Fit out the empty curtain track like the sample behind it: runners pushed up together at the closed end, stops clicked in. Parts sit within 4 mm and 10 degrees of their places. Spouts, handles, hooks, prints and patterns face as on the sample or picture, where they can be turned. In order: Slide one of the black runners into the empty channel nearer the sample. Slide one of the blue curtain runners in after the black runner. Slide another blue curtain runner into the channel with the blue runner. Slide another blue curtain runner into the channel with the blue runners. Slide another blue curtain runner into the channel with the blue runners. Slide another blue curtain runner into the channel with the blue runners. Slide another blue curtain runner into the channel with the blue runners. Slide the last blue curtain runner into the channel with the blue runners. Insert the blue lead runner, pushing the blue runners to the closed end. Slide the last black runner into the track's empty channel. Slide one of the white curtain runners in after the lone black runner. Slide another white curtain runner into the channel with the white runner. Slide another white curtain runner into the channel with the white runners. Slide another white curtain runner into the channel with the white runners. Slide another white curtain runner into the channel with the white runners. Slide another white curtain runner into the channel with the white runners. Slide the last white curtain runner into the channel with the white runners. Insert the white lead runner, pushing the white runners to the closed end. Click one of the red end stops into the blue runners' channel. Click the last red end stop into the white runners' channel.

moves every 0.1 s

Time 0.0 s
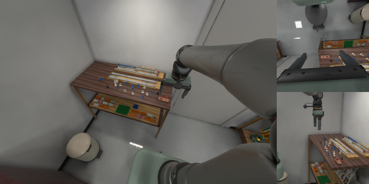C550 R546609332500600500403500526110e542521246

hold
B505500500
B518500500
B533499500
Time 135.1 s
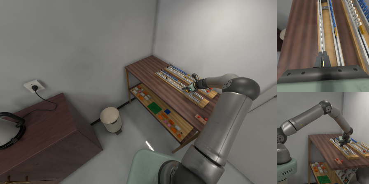C550 R601671405461579548578500562004e595572309

R471500538
R471500538
R474500533
R479500527
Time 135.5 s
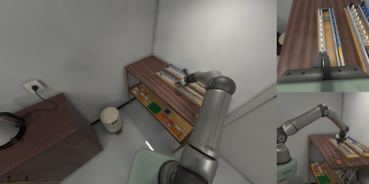C550 R589671421461579548578500562004e586579319

R486500519
R490500513
R494500508
R496500505
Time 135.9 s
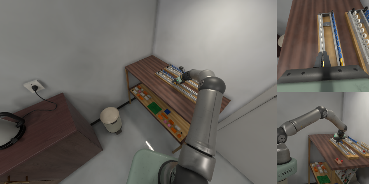C550 R584671427462579548578500562004e582583322

hold
R500500500500500500518
hold
hold
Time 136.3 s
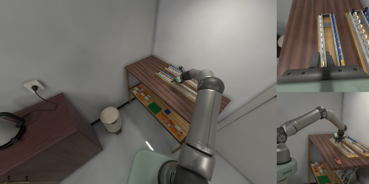C550 R583670428462579548578500562022e581583323

hold
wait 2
R500491500
R501482497499500500500
R507482483497500498500
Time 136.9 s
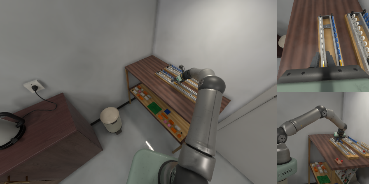C550 R583667427462579548578500562022e581581322

R515488468495500496511
R520496457493500495500
R520502453492499494500
R521505452492499494500
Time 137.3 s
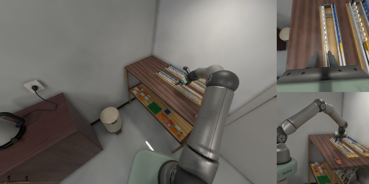C550 R591664410468586540578500562033e581568315

R522505451493500494500
R522504451493500495500
R522504451492500495500e502481483
R521504451492500494500e501483484
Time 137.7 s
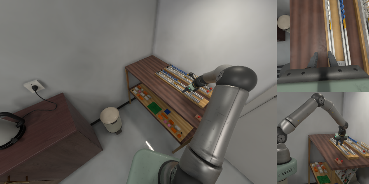C550 R601666389475592531578500562033e582558307

R521504451492500494500
R522504451492500494500
R522504452492500495500
R521504452492500495500
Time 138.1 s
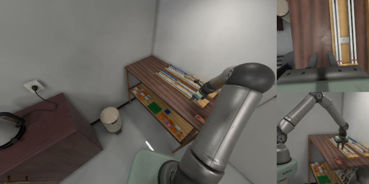C550 R611668367484597520578500562033e581551300

R521504451493500494500
R521504451493500494500
R522504452492500495500
R522504453492500495500
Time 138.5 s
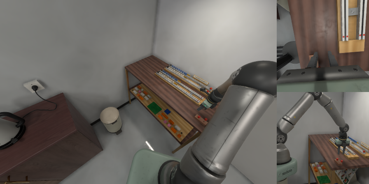C550 R621670346492599510578500562033e581547295

R520504454493500494500
R515506464494500495500
R510508478495500497500
R505506490497500498500
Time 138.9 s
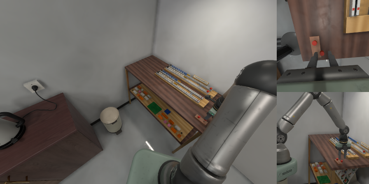C550 R628672330499600501578500562033e581545293

hold
hold
hold
hold
hold
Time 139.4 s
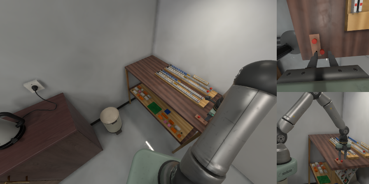C550 R628673329500600500578500562033e580546294

R499509500
R498516499
R498514499
R499506500
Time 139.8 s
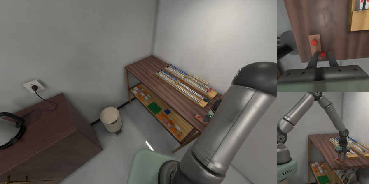C550 R627677329500600500578500562033e582548296

hold
hold
R500500500500499500467
hold
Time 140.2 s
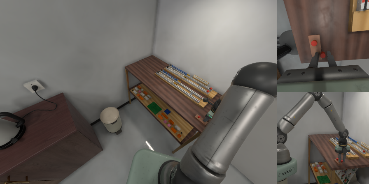C550 R628678329500600500578500563017e582548296

R500500500500500500500
hold
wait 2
R501489501
R502480506
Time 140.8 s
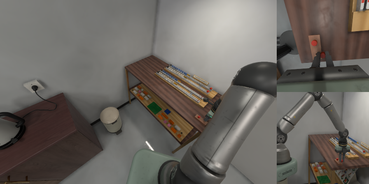C550 R628676329500600500578500563016e581547295

R506482525
R511489544
R513493553
R513493554e506523522
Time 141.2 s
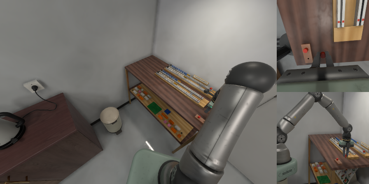C550 R632670346500600500578501563016e580552301

R513494554
R514495553
R513495553
R512496550
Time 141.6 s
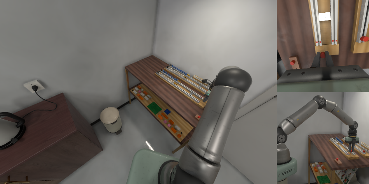C550 R637668369500600499578501562016e584565311

R509502538
R506507523
R503505510
hold
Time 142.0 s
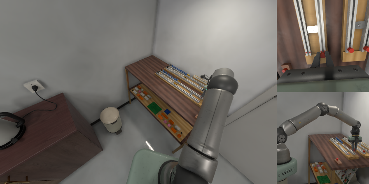C550 R640669381500600500578500563016e586576317

hold
R500500500
hold
R500502500
R500504500
